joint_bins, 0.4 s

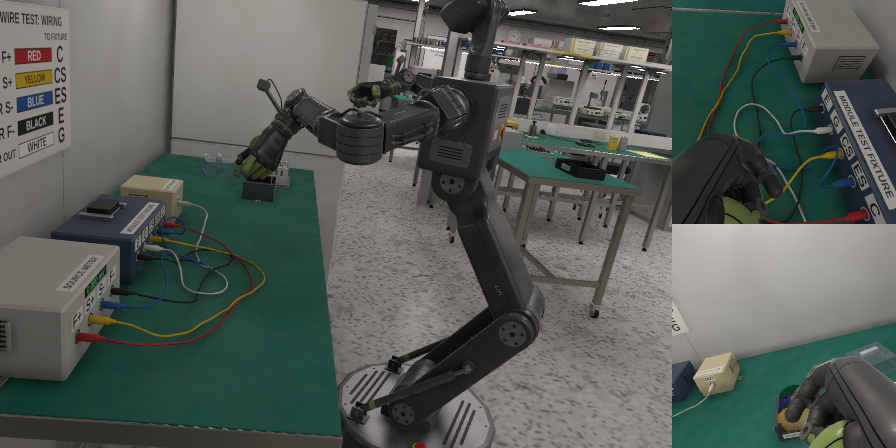R joints 67 83 -59 119 125 -39 26, 421 -197 339, -11 81 -58, 98 20 9, 14, tips 17 26 107, 17 68 108, 6 44 74, -10 41 66, -21 39 60. L joints 44 76 -45 122 -139 105 -6, 438 469 204, 69 14 -71, 48 -82 31, 15, tips 17 -26 106, 17 -68 108, 6 -44 74, -10 -40 66, -21 -39 59. Torso joints 440. Base. Camera -294 1530 512, 38 -87 -31, -89 -43 13

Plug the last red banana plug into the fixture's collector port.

done
